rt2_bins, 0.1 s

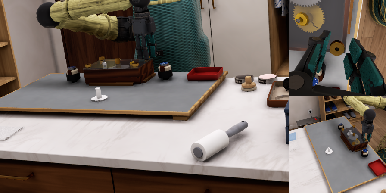R 650 75 122, 0 0 -100, -92 40 0, 36. Camera 2530 615 540, -91 -28 -29, -25 96 -13

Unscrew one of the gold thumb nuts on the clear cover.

0 128 128 129 128 128 89 172
